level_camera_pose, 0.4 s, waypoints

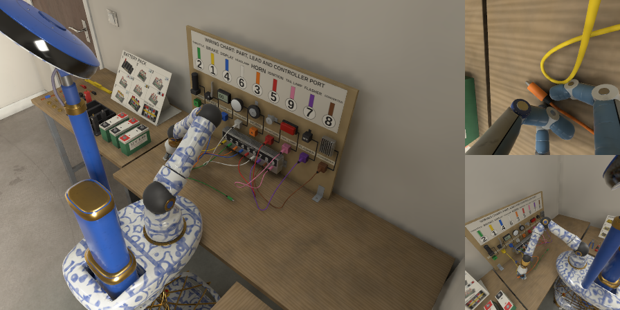R -288 1226 1398, -18 88 44, 32 48 -82, 29, tips 0 28 101, 17 9 132, -17 10 132. Base. Camera 1236, 0 66 75, 100 -1 0
R428807600482588544532548418029t500500500i500500500m500500500 B500500500

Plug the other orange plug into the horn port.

R428806600482588544532548418013i489494499m511494499
